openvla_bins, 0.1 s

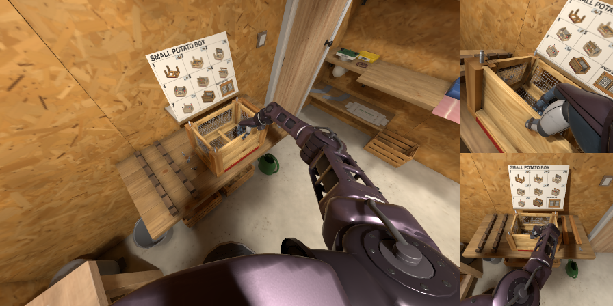R 57 -81 750, -20 71 67, -81 -51 30, 7, tips 13 29 105, 16 50 105, 3 48 105, -10 45 100, -22 46 91. Base. Head -11 54. Camera 754, 0 -58 -81

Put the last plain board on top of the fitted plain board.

128 128 128 128 128 128 40 128 126 128 128 130 128 128 130 128 128 129 128 128 130 128 128 128 128 128 128
